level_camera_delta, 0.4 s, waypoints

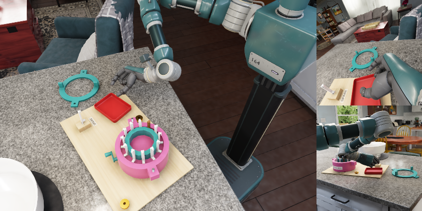R -165 624 642, -73 57 -37, -46 -1 89, 32, tips 15 14 125, 15 78 126, 6 43 74, -10 40 66, -21 39 59. Base. Camera 721, 0 75 66, 100 1 0

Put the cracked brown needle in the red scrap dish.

R547471436501471497479t500515500i500486500m500500500l500500500 B500500500
